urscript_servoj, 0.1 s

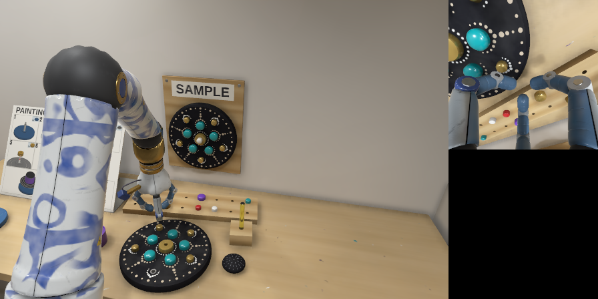R joints -14 25 9 105 -5 45 -16, 493 172 852, 8 3 -100, 74 67 8, 24, tips 0 -20 132, 17 10 132, -17 10 132. Torso joints 434. Base. Camera -44 -263 1377, 82 36 -44, 41 -91 1
servoj([-0.2473, 0.4380, 0.1593, 1.8406, -0.0926, 0.7850, -0.2811])
rq_move(213)
set_thumb([0.000, -0.020, 0.132])
set_index([0.017, 0.010, 0.132])
set_middle([-0.017, 0.010, 0.132])
set_torso([0.434])
set_base([0.000, 0.000, 0.0000])

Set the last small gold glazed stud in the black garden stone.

servoj([-0.2852, 0.5040, 0.1566, 1.7173, -0.1089, 0.7691, -0.2439])
rq_move(211)
set_index([0.018, 0.010, 0.132])
set_middle([-0.018, 0.010, 0.132])
